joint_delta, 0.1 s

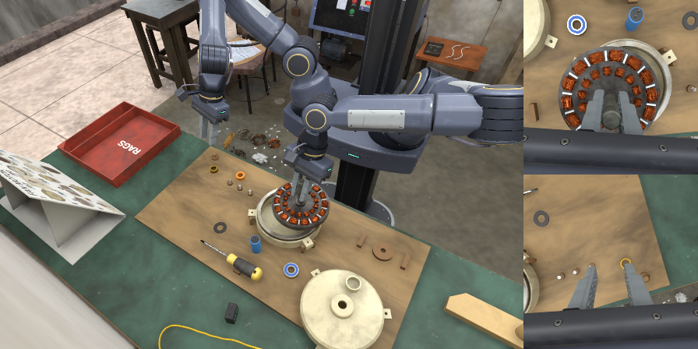R joints 67 34 82 116 110 -66 56, 440 -290 1045, 29 -7 -95, -23 -97 0, 33. L joints 14 54 64 107 101 -73 71, 463 25 1016, 28 -5 -96, -16 -99 0, 16. Torso joints 577. Base. Camera 917 270 1673, -52 -41 -75, -56 83 -7

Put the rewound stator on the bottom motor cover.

R501500500502500501500501 L454525480471491497517484 B500500500
